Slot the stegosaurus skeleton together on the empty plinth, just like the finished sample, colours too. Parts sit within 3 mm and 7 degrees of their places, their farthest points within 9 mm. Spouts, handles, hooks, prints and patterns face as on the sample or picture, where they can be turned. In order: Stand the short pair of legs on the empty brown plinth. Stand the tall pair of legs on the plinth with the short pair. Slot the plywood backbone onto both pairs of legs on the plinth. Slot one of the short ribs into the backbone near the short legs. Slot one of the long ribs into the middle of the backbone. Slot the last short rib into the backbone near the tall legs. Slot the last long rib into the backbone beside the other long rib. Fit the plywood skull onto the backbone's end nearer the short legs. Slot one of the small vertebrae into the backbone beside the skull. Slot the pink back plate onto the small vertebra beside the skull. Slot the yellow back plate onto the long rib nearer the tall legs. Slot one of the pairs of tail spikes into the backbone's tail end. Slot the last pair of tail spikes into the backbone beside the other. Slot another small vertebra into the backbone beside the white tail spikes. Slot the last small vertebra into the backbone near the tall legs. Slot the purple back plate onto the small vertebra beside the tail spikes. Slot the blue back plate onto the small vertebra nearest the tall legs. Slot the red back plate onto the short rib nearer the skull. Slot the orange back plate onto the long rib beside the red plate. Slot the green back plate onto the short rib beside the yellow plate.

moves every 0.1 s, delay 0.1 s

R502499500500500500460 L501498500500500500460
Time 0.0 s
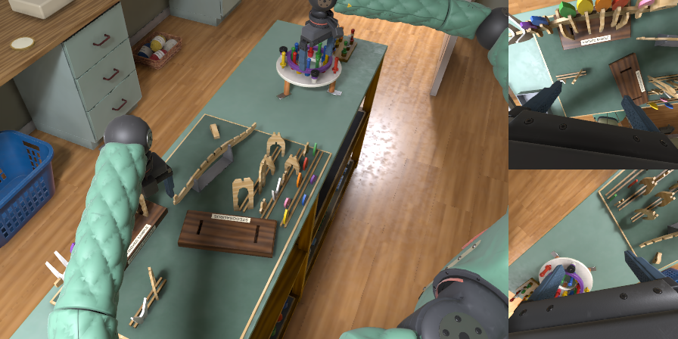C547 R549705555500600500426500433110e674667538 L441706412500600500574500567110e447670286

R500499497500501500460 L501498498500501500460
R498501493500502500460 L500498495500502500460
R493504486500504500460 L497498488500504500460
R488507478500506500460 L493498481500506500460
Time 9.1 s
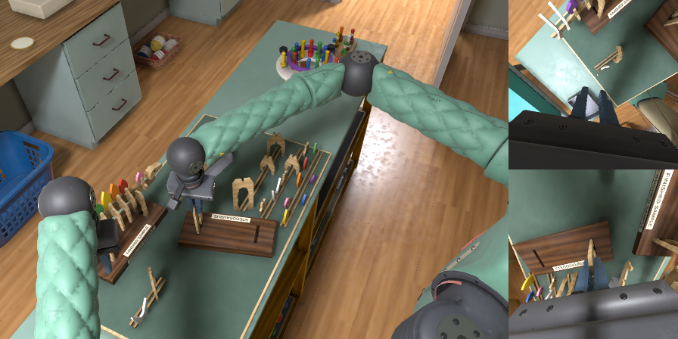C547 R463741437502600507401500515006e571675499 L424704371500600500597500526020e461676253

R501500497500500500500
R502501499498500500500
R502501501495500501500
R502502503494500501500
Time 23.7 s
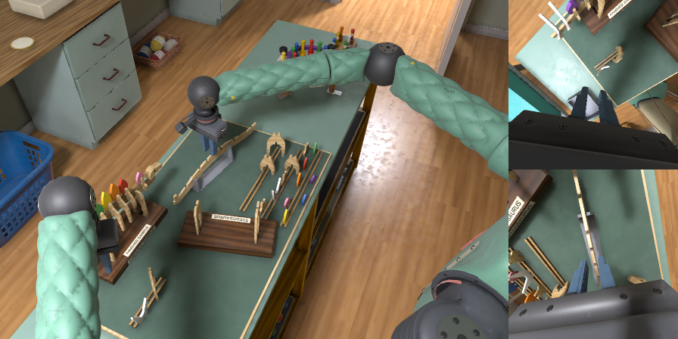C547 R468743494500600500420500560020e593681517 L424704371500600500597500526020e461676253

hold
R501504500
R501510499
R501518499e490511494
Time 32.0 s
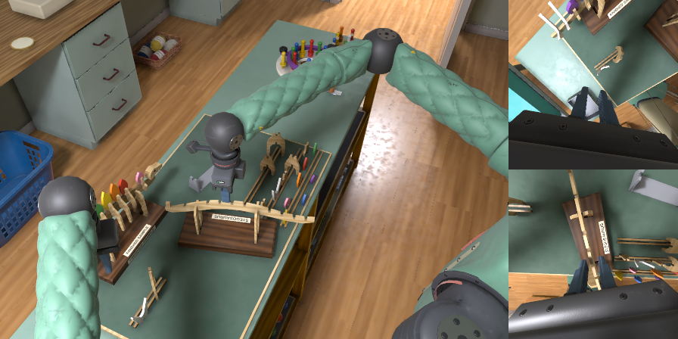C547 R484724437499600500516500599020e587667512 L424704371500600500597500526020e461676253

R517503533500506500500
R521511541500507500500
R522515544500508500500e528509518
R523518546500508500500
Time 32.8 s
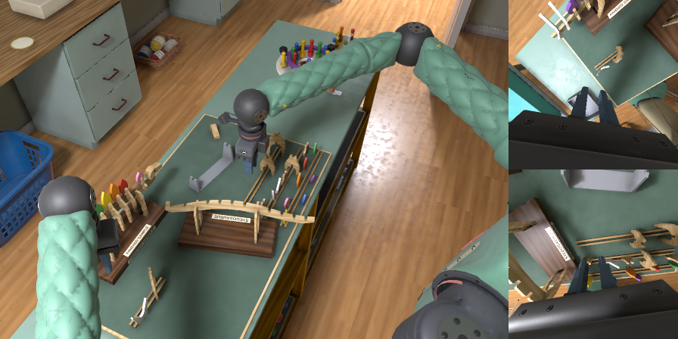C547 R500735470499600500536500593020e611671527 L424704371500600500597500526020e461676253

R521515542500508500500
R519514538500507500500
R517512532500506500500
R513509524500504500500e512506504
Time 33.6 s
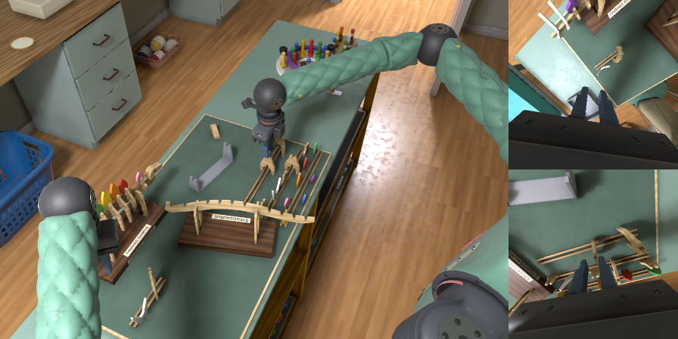C547 R511745495500600500549500587020e631677534 L424704371500600500597500526020e461676253

hold
hold
hold
R501503499
R501509500
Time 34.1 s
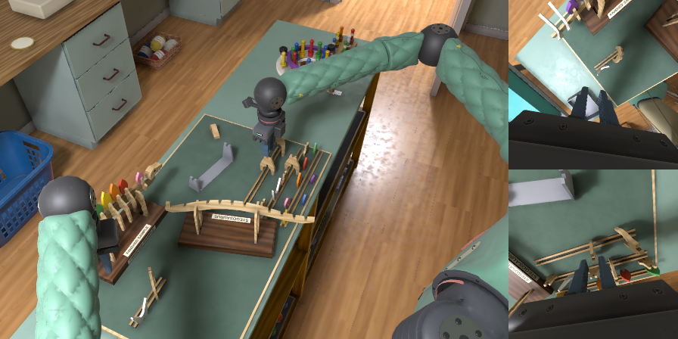C547 R511745495500600500550500587020e632677534 L424704371500600500597500526020e461676253

R501515500500499500500
R501517500
R501514499
R501509499
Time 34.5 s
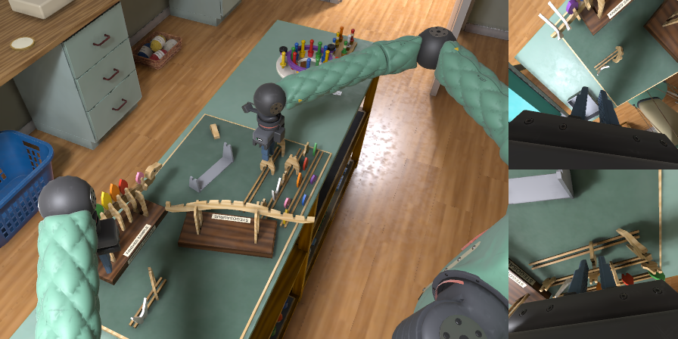C547 R511750495500600500549500587020e631680534 L424704371500600500597500526020e461676253

R501503500
hold
hold
R502498500500500500480
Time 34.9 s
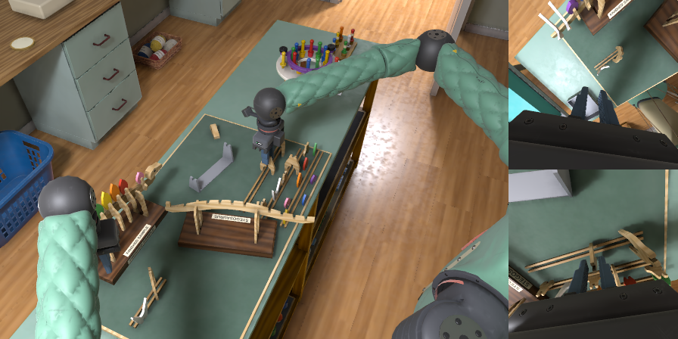C547 R511753495500600500549500587020e631681534 L424704371500600500597500526020e461676253

hold
hold
hold
R501496500
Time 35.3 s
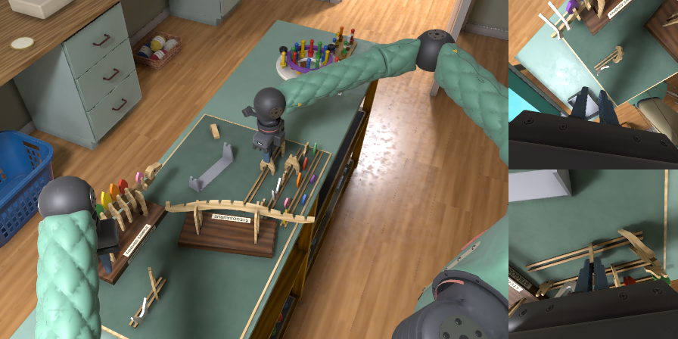C547 R511753495500600500549500587006e631681534 L424704371500600500597500526020e461676253

R501490500
R500483498500498501500
R498478495500496501500
R495477491500492500500
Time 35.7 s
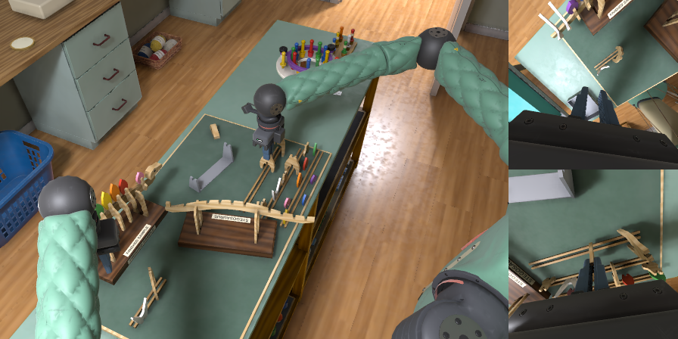C547 R511749495500600500547500588006e631680534 L424704371500600500597500526020e461676253

R491480486500487500500
R489482482500483500500
R487483480500481500500e476492492
R487482479500480500500
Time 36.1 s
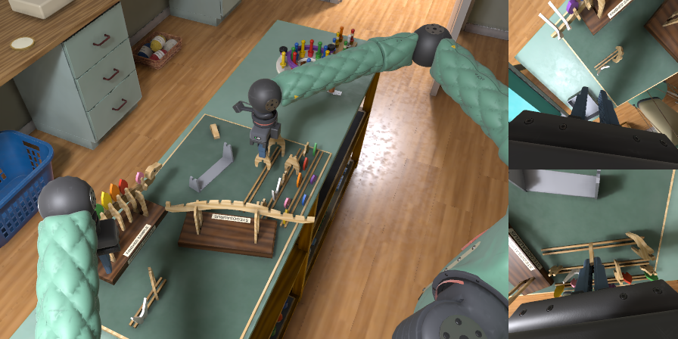C547 R506740488500600500526500597006e625675532 L424704371500600500597500526020e461676253

R487482478500480500500
R487483478500480500500
R487483480500480501500
R487483479500480501500
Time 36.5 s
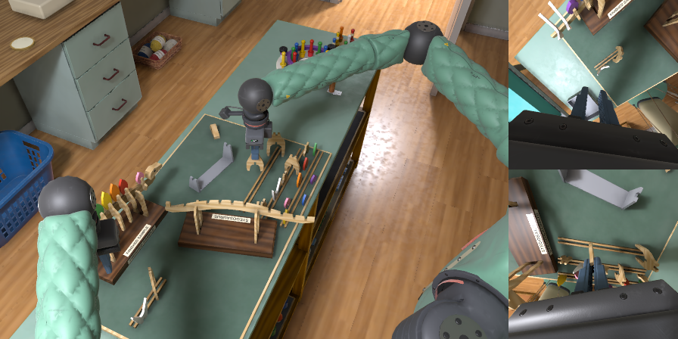C547 R501734480500600500501500600006e618672530 L424704371500600500597500526020e461675253

R487483479500480500500
R486483478500480500500
R486483479500480500500
R487483479499480500500
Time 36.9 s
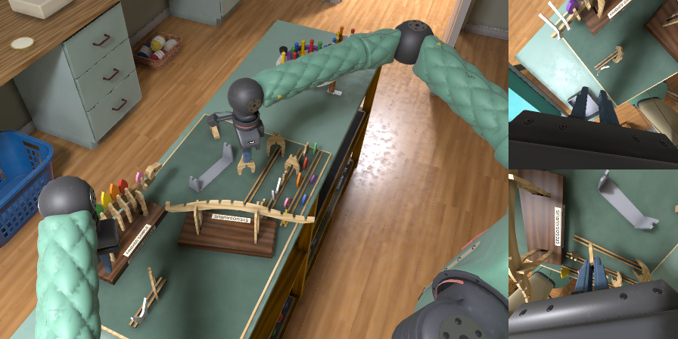C547 R495728471500600500472500596006e610670526 L424704371500600500597500526020e461675253

R487483479499480500500
R487483479500480501500
R487482479500480501500
R487482478500479500500
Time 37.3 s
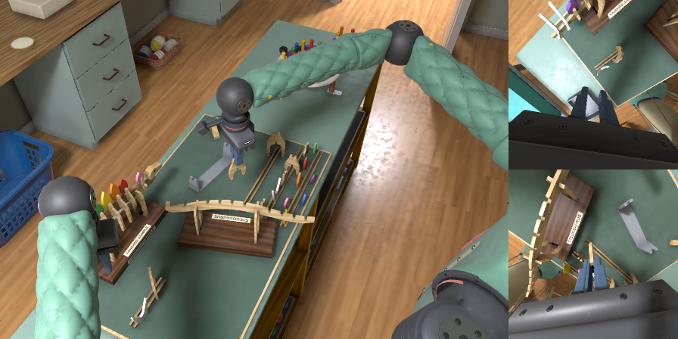C547 R488721461499600499442500582006e600667521 L424704371500600500597500526020e461675253

R487483479500480500500
R486483479500480500500
R487483479500480500500
R487483479500480500500
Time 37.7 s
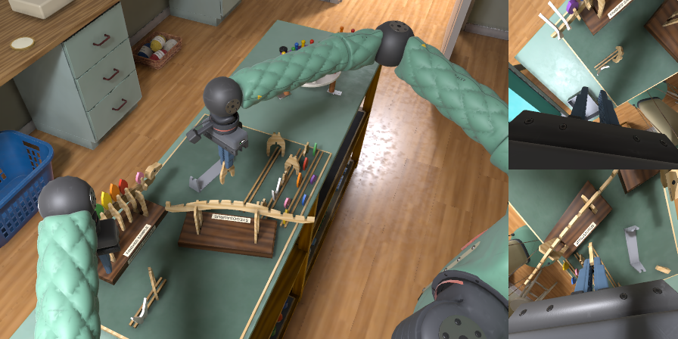C547 R482715454500600499423500564006e594665517 L424704371500600500597500526020e461675253

R487484479500480501500
R487486479500481501500
R487489480500481500500
R489495482500483500500
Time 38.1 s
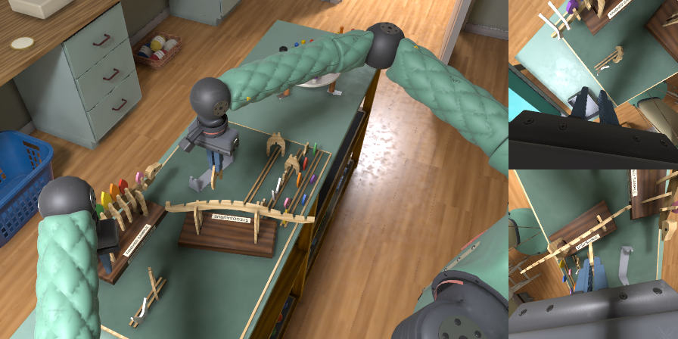C547 R476709444500600499407500537006e584662509 L424704371500600500597500526020e461675253

R491502484500484500500
R493509486500487501500
R495516490500490500500
R497520494499494500500
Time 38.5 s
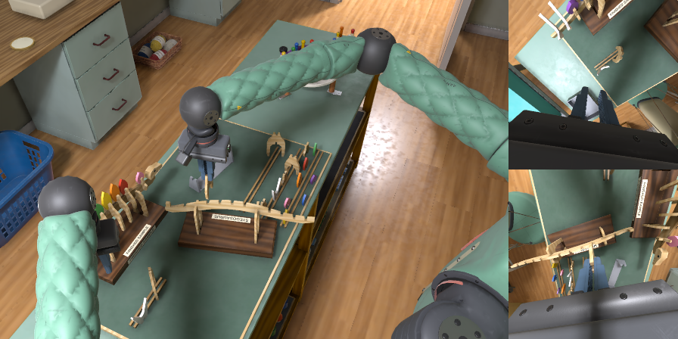C547 R472712438500600499402500519006e580665506 L424704371500600500597500526020e461675253

R499523496499496500500
R500520498
R501514499e493507495
R501507499e495504496
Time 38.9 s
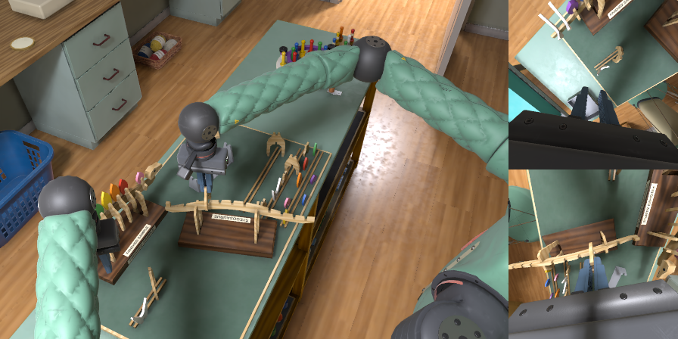C547 R471721437500600498401501515006e579669505 L424704371500600500597500526020e461675253

hold
hold
hold
R502500501
R502502501500500501500
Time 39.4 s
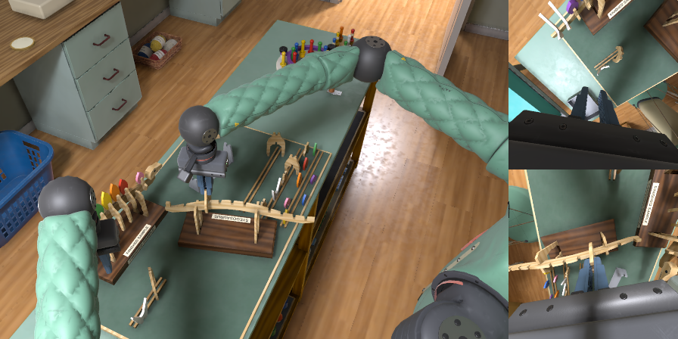C547 R471722437500600499401500515006e579669505 L424704371500600500597500526020e461675253

R502504500
R502506499
R502507500
R501507500
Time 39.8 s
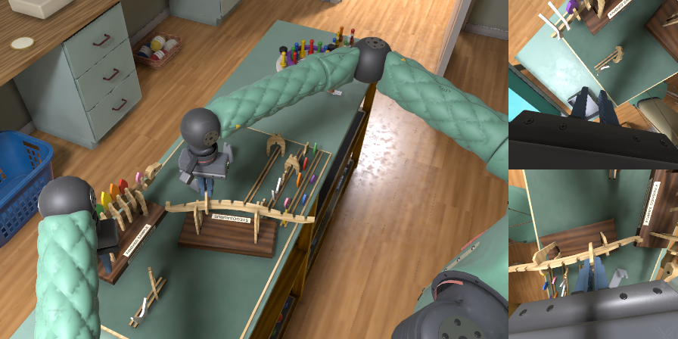C547 R471724437499600498401500515006e579670506 L424704371500600500597500526020e461675253

R501508500501500500500
R501509500
R501509500502500500500
R502511500
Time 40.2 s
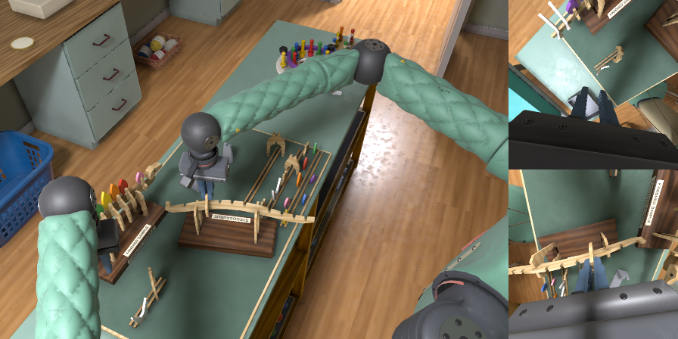C547 R471726437499600499401499515006e579671506 L424704371500600500597500526020e461675253

R502510500
R502506500
R502504500
hold
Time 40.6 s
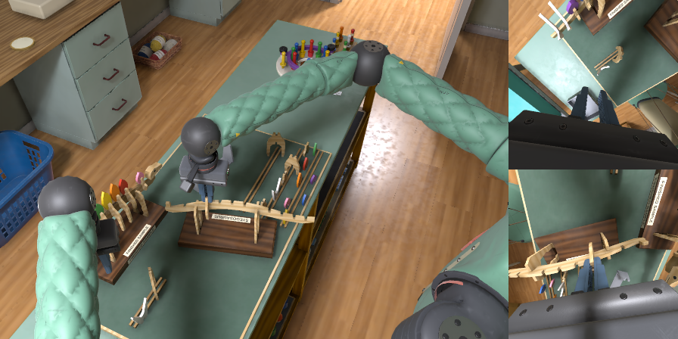C547 R471729437500600500401499515006e578672505 L424704371500600500597500526020e461675253

hold
R502502500
R502500500
hold
R502500499500500500515
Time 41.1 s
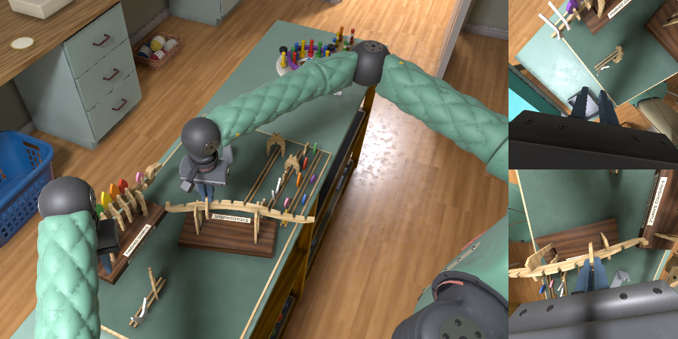C547 R471729437500600500401500515006e578672505 L424704371500600500597500526020e461676253

hold
hold
hold
R502497500
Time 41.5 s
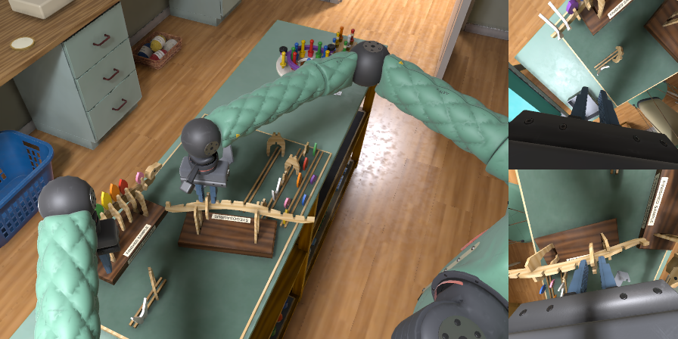C547 R471730437500600501401500515021e578672505 L424704371500600500597500526020e461675253

R502493500
R502488501
R504482503500502500500
R506479507500504500500
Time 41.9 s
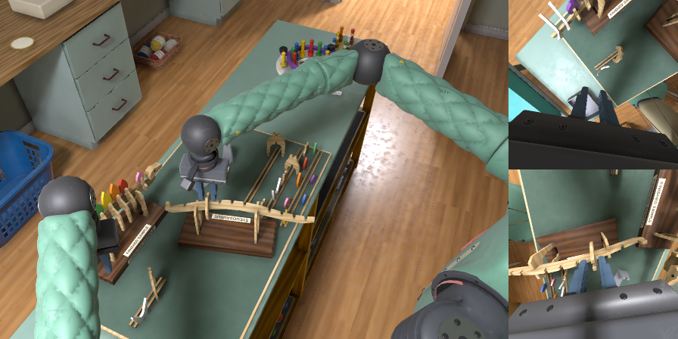C547 R471727437500600500401500515021e578671505 L424704371500600500597500526020e461675253

R510483513500507501500
R513490519500511501500
R517498527500515500500
R520503530500517500500
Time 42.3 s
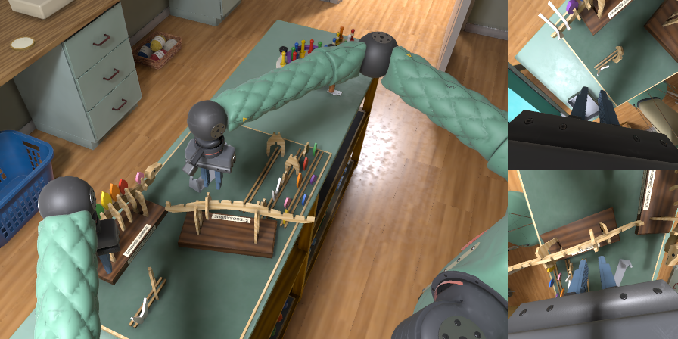C547 R475721443499600501404499528021e583668509 L424704371500600500597500526020e461675253

R522506533500518500500
R523507533500519500500
R523507534500519500500
R523507534500519500500
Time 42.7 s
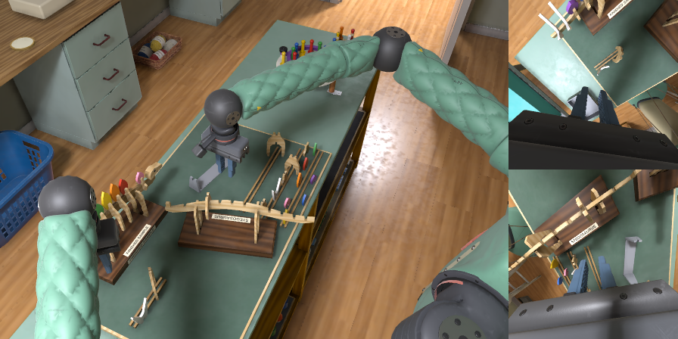C547 R484724457499600501415499552021e594669517 L424704371500600500597500526020e461675253

R522507534500519499500
R522507534500519499500
R523507534500519500500
R523506535500520500500
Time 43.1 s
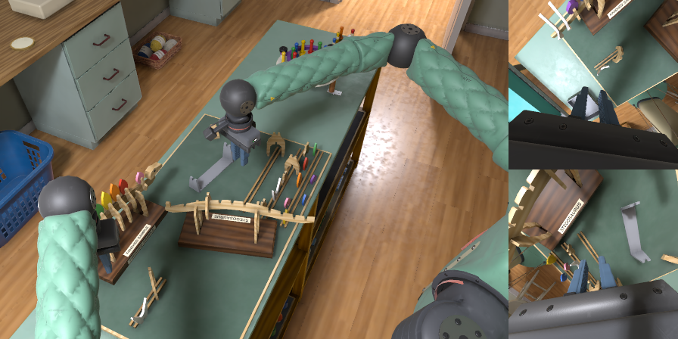C547 R492728471500600501432500573021e606671524 L424704371500600500597500526020e461676253

R523506535500519500500
R523506535500519500500e524503510
R522507533500519500500
R522507533500519500500
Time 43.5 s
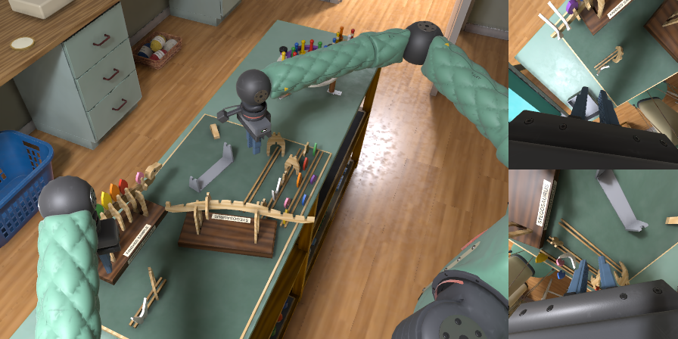C547 R501731486500600501455500589021e619673530 L424704371500600500597500526020e461676253

R522507534500519500500
R523506534500519501500
R521506532500518501500
R520506529500517500500
